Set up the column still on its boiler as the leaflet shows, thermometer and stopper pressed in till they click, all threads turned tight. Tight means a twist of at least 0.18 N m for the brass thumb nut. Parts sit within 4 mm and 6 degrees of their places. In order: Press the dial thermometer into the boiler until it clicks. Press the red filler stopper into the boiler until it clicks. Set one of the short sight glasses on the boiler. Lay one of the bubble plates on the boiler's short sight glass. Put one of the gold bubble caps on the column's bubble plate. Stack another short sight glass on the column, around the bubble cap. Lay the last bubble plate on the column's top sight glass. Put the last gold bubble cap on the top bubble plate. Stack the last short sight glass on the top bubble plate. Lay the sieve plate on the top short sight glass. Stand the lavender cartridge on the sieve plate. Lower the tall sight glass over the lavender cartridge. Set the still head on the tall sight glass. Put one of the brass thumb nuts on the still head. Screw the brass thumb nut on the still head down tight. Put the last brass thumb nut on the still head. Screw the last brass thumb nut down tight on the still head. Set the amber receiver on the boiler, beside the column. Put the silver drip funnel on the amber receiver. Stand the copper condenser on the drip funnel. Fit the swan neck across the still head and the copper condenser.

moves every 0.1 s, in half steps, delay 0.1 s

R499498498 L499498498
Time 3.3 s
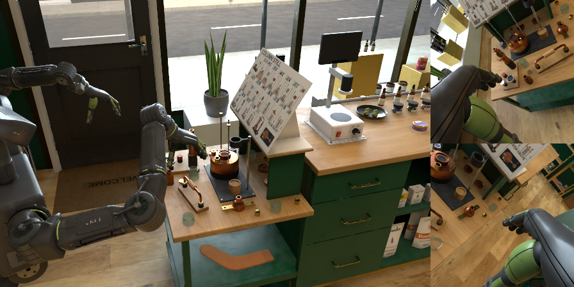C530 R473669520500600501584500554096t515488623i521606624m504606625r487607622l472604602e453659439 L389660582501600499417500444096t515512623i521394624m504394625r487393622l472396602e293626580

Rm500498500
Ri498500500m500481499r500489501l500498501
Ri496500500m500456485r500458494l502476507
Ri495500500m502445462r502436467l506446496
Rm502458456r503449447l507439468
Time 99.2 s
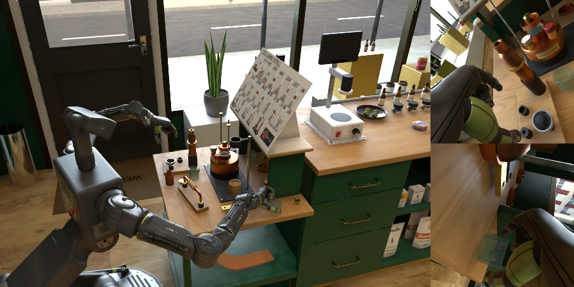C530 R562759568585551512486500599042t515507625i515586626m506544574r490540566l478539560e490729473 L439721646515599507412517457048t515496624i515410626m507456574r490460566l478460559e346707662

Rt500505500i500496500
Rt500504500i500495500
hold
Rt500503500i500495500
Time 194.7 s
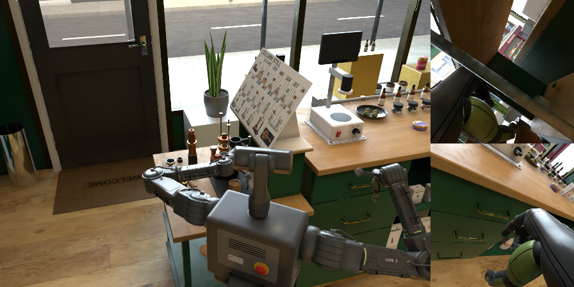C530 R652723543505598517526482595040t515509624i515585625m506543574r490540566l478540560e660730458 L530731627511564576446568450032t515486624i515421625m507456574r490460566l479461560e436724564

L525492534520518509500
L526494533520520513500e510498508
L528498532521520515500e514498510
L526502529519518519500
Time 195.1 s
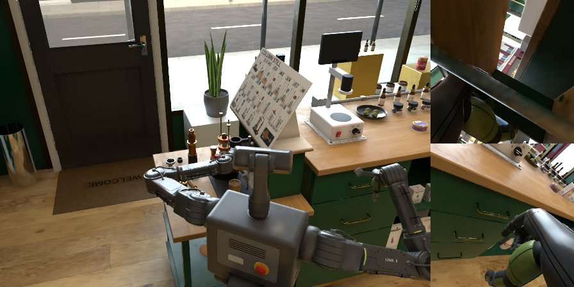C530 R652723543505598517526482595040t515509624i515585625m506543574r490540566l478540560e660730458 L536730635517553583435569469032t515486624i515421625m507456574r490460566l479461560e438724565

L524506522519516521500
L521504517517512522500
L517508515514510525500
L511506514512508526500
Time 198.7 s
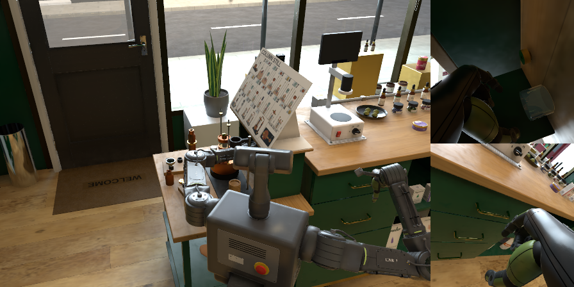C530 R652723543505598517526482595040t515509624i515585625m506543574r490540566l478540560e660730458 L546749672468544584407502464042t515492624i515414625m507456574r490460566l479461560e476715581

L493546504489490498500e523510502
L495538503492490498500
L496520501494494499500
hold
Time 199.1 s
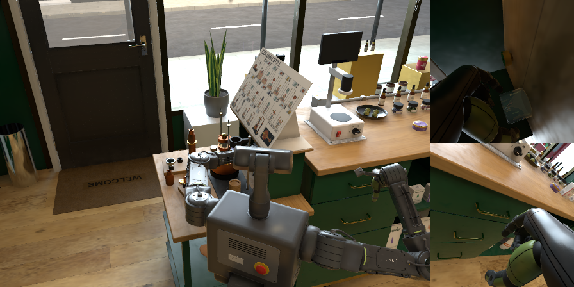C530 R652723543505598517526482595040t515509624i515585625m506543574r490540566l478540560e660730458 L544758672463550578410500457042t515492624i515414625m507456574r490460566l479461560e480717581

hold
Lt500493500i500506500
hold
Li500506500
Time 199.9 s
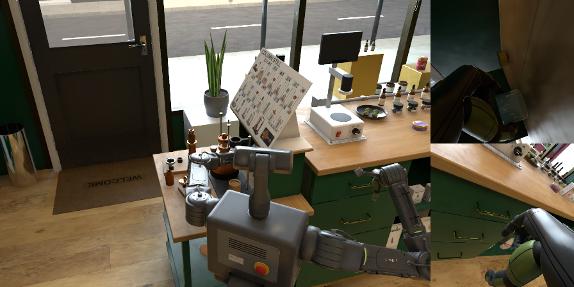C530 R652723543505598517526482595040t515509624i515585625m506543574r490540566l478540560e660730458 L544759672463551577410500456030t515485624i515423625m507456574r490460566l479461560e480717581

Lt501493499i501507499m500500499r500500499l500500499
Lt501485498i501514498m500500497r500500497l501500497
Lt502479496i502519496
Lt501481497m500500497r500500497
Lt501479496i502520496m500500497r500500497l501500497
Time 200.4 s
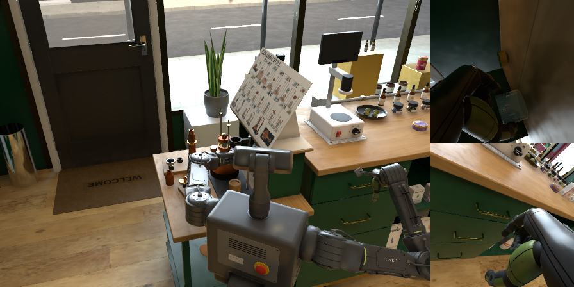C530 R652723543505598517526482595040t515509624i515585625m506543574r490540566l478540560e660730458 L544759672463551577410500456028t515483624i515424625m507456571r490460563l479461557e480717581

Lm500500497
Lm500500497r500500497
Lm500500497r500500497l500500498
L499494498
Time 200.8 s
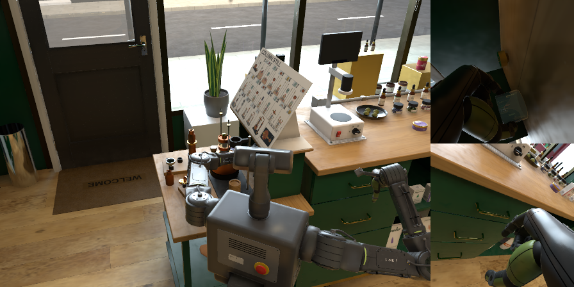C530 R652723543505598517526482595040t515509624i515585625m506543574r490540566l478540560e660730458 L544759672463551577410500456028t515483624i515425625m507456567r491460560l480461554e480717581

L499476496504504499500m500500497r500499497l500499498
L498456494510508501500
L497444488514514500500
L497444481519518500500m500499498r499499499l500499499
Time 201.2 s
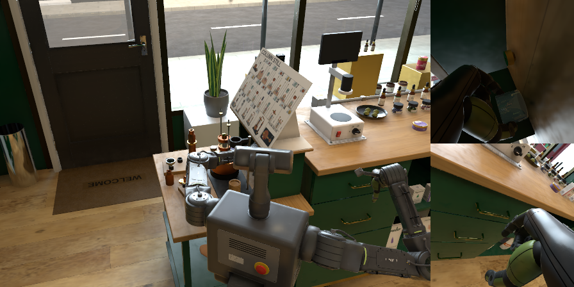C530 R652723543505598517526482595040t515509624i515585625m506543574r490540566l478540560e660730458 L544753672466548581408502460028t515483624i515425625m507456564r491459557l479460552e475715581

L495446474522522500500
L492454469519522500500
L490458466515522497500r500498499l500499499
L489460462514522496500
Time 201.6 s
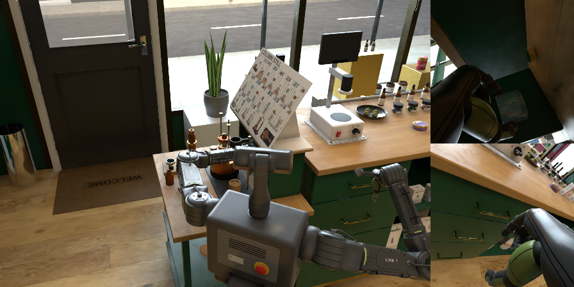C530 R652723543505598517526482595040t515509624i515585625m506543574r490540566l478540560e660730458 L544742666480535591403507476028t515483624i515425625m507455563r490459557l479459551e463714579

L490466459508518495500
L491472456506516494500
L493476459502512492500
L493484464499510491500e471496488
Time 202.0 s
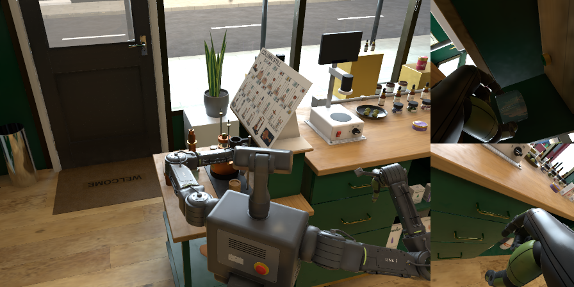C530 R652723543505598517526482595040t515509624i515585625m506543574r490540566l478540560e660730458 L543736658494530595401512490028t515483624i515425625m507455563r490457556l478458551e453714576

L495488467498508489500e474496489
L496492472496506491500
L497496473496504491500
L497494478495502489500
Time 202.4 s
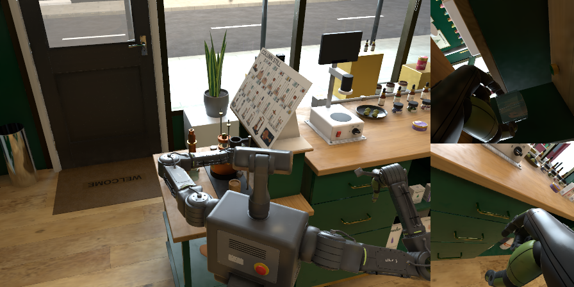C530 R652723543505598517526482595040t515509624i515585625m506543574r490540566l478540560e660730458 L542734651501533595402519495028t515483624i515425625m507455563r490457556l478458551e448714573

L499498479494502487500
L500496481493502485500
L498498482493502485500
L497496485492502484500
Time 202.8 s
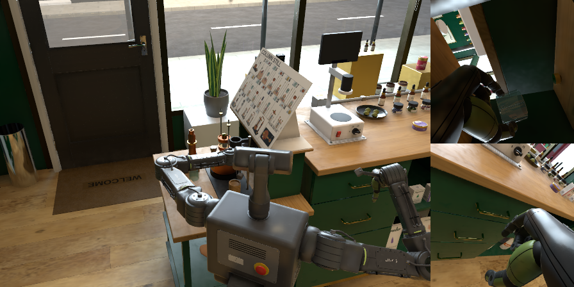C530 R652723543505598517526482595040t515509624i515585625m506543574r490540566l478540560e660730458 L542734647506536593404528495028t515483624i515425625m507455563r490457556l478458551e446716572

L500496486492500481500
L500496486492500481500
L500496488491498479500
L498494489492498477500
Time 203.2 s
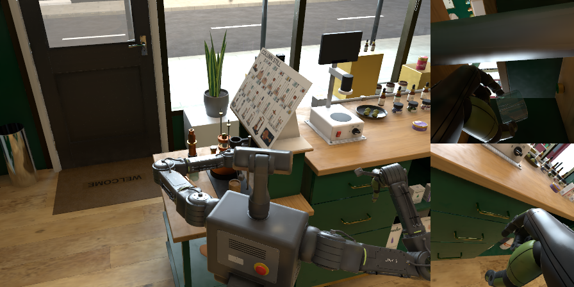C530 R652723543505598517526482595040t515509624i515585625m506543574r490540566l478540560e660730458 L543734644511541591409540493028t515483624i515425625m507455563r490457556l478458551e444720570

L498492489491498475500
L493492490491496475500
L491490489488492474500
L490490488488490474500
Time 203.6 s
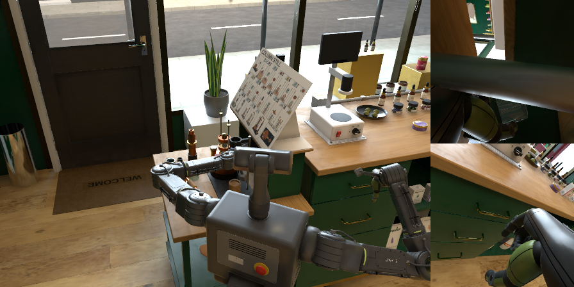C530 R652723543505598517526482595040t515509624i515585625m506543574r490540566l478540560e660730458 L542733642517545588418556487028t515483624i515425625m507455563r490457556l478458551e442724569

L486488485488488474500
L479488483486486475500
L476488478485484477500e486500490
L474488474484484479500e487494492
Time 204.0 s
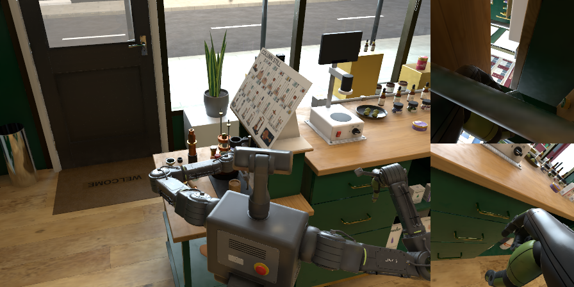C530 R652723543505598517526483595040t515509624i515585625m506543574r490540566l478540560e660730458 L539731639518550585432568474028t515483624i515425625m507455563r490457556l478458551e440726567

L484490482490490488500
L493496493
hold
hold
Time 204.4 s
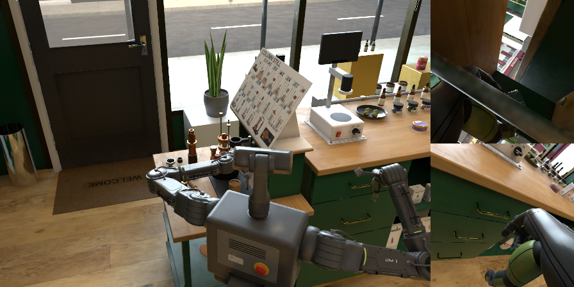C530 R652723543505598517526482595040t515509624i515585625m506543574r490540566l478540560e660730458 L536730636517554582439571465028t515483624i515425625m507455563r490457556l478458551e439726566

hold
hold
hold
L502498499
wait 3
L486496483491490494500
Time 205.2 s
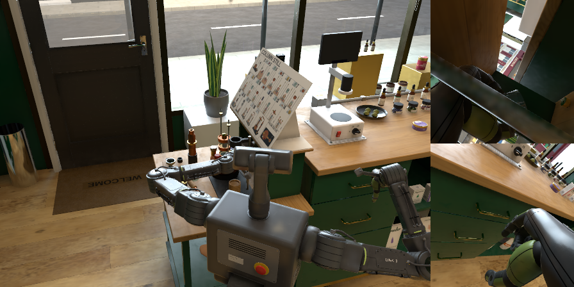C530 R652723543505598517526482595040t515509624i515585625m506543574r490540566l478540560e660730458 L536730636517554582439571466028t515483624i515425625m507455563r490457556l478458551e439726566

L474494467482482488500
L469496460481480489500
L472500461482482490500
L475504461481482493500
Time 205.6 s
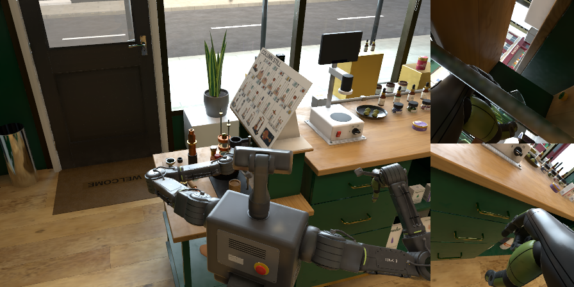C530 R652723543505598517526482595040t515509624i515585625m506543574r490540566l478540560e660730458 L531730629512562577449571451028t515483624i515425625m507455563r490457556l478458551e437725565

L478506462481480496500
L482506464481480496500
L483508466480482499500
L484508468481482500500
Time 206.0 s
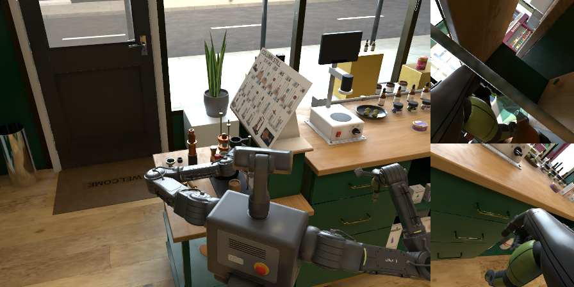C530 R652723543505598517526482595040t515509624i515585625m506543574r490540566l478540560e660730458 L526732621504572569460564435028t515483624i515425625m507455563r490457556l478458551e438725566

L485508469479482501500e516492514
L484510472478482503500
L483510473478482503500
L478512474474482505500
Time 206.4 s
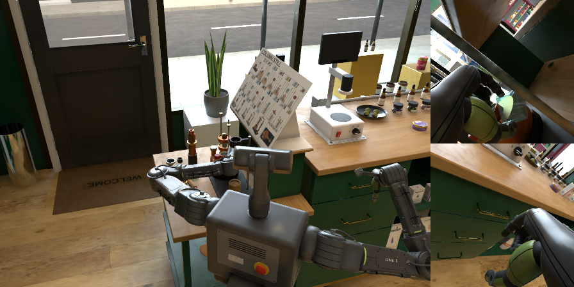C530 R652723543505598517526482595040t515509624i515585625m506543574r490540566l478540560e660730458 L523735614495582557469553421028t515483624i515425625m507455563r490457556l478458551e442724568

L471510474474484507500
L455504475470486510500
L438494478469488511500
L428472492472492511500
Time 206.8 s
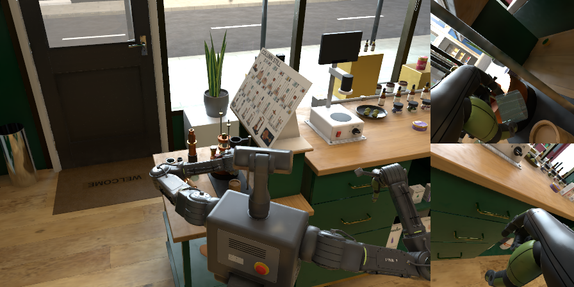C530 R652723543505598517526482595040t515509624i515585625m506543574r490540566l478540560e660730458 L514737608485592537477533409028t515483624i515425625m507455563r490457556l478458551e440721568

L429454508476498511500
L439444523483502511500
L452438533489506512500
L459430548492508513500
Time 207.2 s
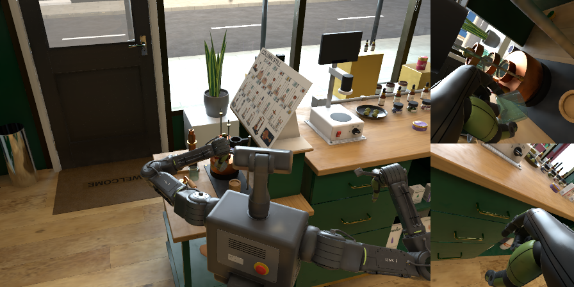C530 R652723543505598517526482595040t515509624i515585625m506543574r490540566l478540560e660730458 L500728610477595523475517405028t515483624i515425625m507455563r490457556l478458551e435715565

L463422557495510515500
L464420562499512517500
L461420561504514521500
L453424557506512524500e512466507
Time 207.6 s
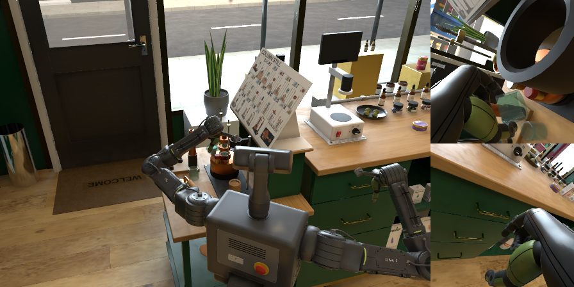C530 R652723543505598517526482595040t515509624i515585625m506543574r490540566l478540560e660730458 L491712622468592521466510406028t515483624i515425625m507455563r490457556l478458551e439709568

L443428549509510528500
L439436535510508527500
L439446523510506522500
L447458513508502516500
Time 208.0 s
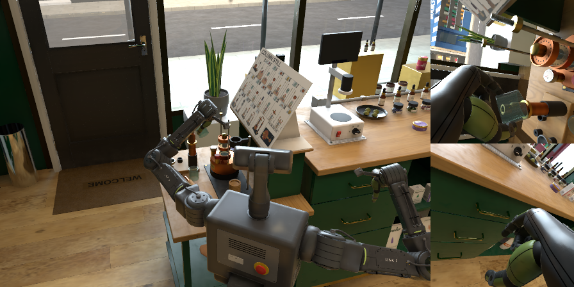C530 R652723543505598517526482595040t515509624i515585625m506543574r490540566l478540560e660730458 L479697632453583529458508410028t515483624i515425625m507455563r490457556l478458551e439703567

L458468506506502513500
L478482503
L493492500
hold
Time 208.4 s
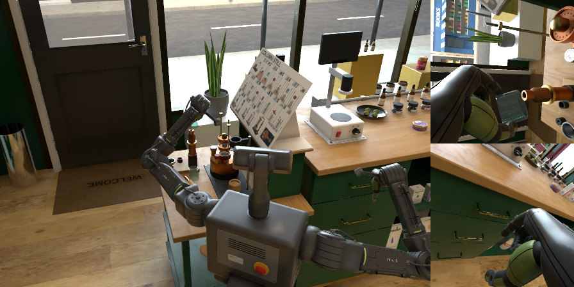C530 R652723543505598517526482595040t515509624i515585625m506543574r490540566l478540560e660730458 L471692634448579532456507411028t515483624i515425625m507455563r490457556l478458551e437702566

hold
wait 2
B499501500
B495505498
B490511496
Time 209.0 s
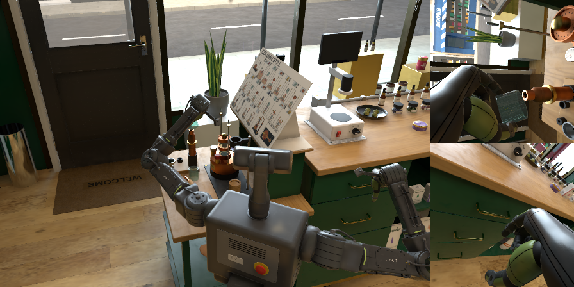C530 R651723543505598517526483595040t515509624i515585625m506543574r490540566l478540560e659730457 L471692634447579532456507411028t515483624i515425625m507455563r490457556l478458551e436702566

B484518494
L493498497502500499500 B479524492
B474529490
B470534488
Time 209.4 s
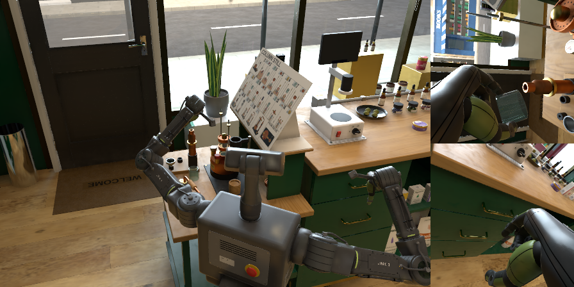C530 R642723538505598517528482594040t515509624i515585625m506543574r490540566l478540560e646730451 L464692632448579534454508411028t515483624i515425625m507455563r490457556l478458551e426703564

B466538487
B463542485
B459546484
B457549483
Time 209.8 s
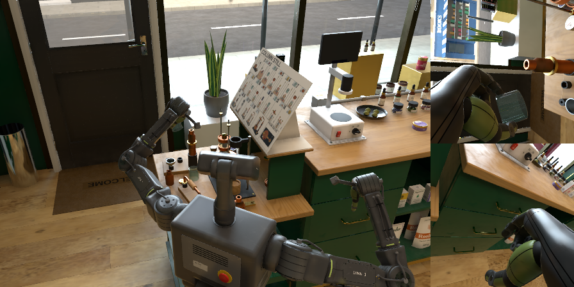C530 R623723527506598517532482593040t515509624i515585625m506543574r490540566l478540560e622730439 L449692628450579536450508414028t515483624i515425625m507455563r490457556l478458551e407702563

B455552482
B454553482
B452554482
L496498498 B453554482
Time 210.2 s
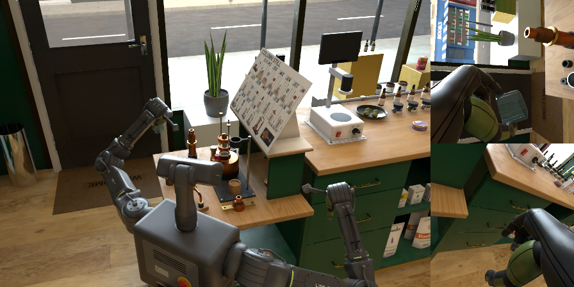C530 R600723516506598516537483591040t515509624i515585625m506543574r490540566l478540560e599730430 L431692625451579538446508416028t515483624i515425625m507455563r490457556l478458551e390703562

B453554481
B455552482
B456550483
B459547484
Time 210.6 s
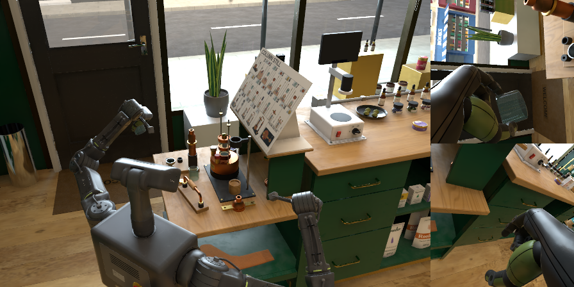C530 R569723502508598516542482589040t515509624i515585625m506543574r490540566l478540560e560730416 L407692622454579541441508419028t515483624i515425625m507455563r490457556l478458551e360703561

B461545484
B465540486
B468536488
B472530490
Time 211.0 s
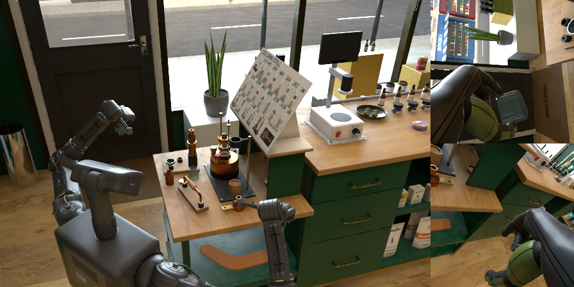C530 R547723494509598515546482587040t515509624i515585625m506543574r490540566l478540560e534730408 L390692621456579543438508422028t515483624i515425625m507455563r490457556l478458551e341703562

B477525491
B482520493
B488514495
B493508497
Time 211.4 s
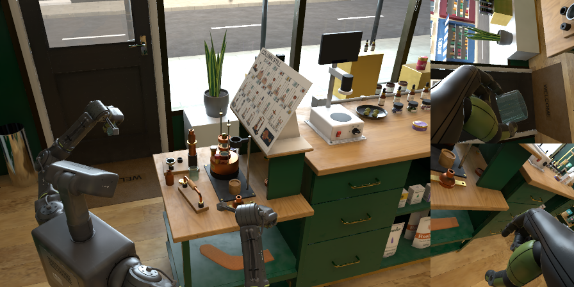C530 R534723490509598515548482586040t515509624i515585625m506543574r490540566l478540560e521730405 L381692620457579544436508424028t515483624i515425625m507455563r490457556l478458551e331702563

B498504499
B503505498
B507511497
B510520494
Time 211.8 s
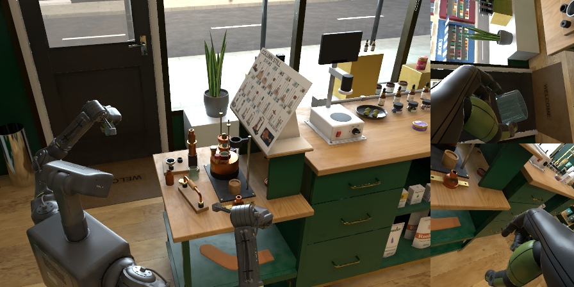C530 R533723490509598515549482585040t515509624i515585625m506543574r490540566l478540560e519730406 L380691621457578545435508424028t515483624i515425625m507455563r490457556l478458551e330703566

B513527493
B517533491
B521540489
L501500502 B524545487
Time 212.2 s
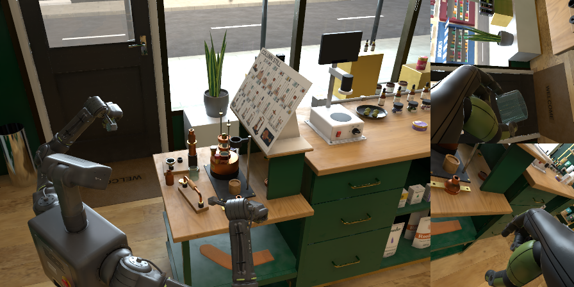C530 R528723500509598515551482584040t515509624i515585625m506543574r490540566l478540560e512730418 L379691635458579546434508426028t515483624i515425625m507455563r490457556l478458551e327703582

B526550486
B528554485
B530557483
B532560482
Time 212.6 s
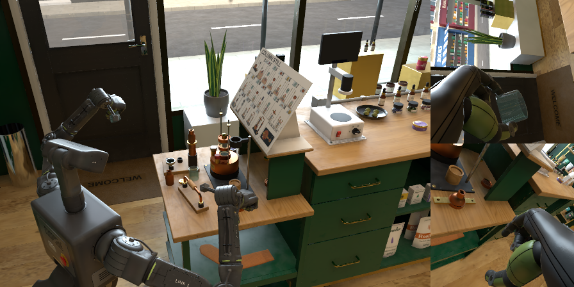C530 R521723517510598515554482582040t515509624i515585625m506543574r490540566l478540560e500730436 L377691659460579547430508429028t515483624i515425625m507455563r490457556l478458551e324703609

B532561482
B533563482
B533564482
B533564482
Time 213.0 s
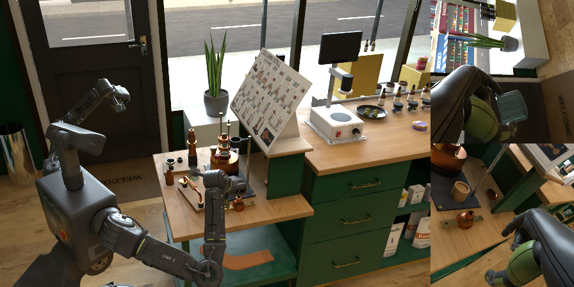C530 R513723538511598514559482579040t515509624i515585625m506543574r490540566l478540560e488730459 L378692687463579549427508432028t515483624i515425625m507455563r490457556l478458551e321703641

B533562483
B531558484
B529555484
B527551485
